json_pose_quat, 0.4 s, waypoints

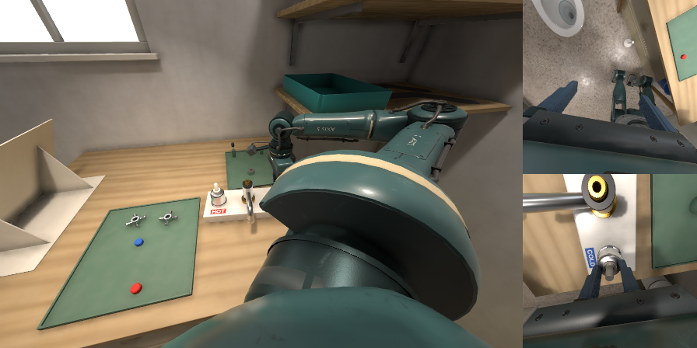R 242 -488 921, 0 0 -100, 67 -74 0, 33. L 307 281 1163, 0 0 -100, 0 -100 0, 110. Base. Head -61 38. Camera 72 -75 1309, 39 -69 -61, -87 -49 0
{"right": {"position": [0.242, -0.488, 0.921], "rotation": [0.000, -0.934, -0.358, -0.001], "gripper": 0.033}, "left": {"position": [0.307, 0.281, 1.163], "rotation": [0.000, 1.000, 0.000, 0.000], "gripper": 0.110}, "base": [0.000, 0.000, 0.000], "head": [-1.056, 0.661]}

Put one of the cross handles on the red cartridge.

{"right": {"position": [0.269, -0.465, 0.962], "rotation": [0.000, -0.922, -0.387, -0.001], "gripper": 0.050}}
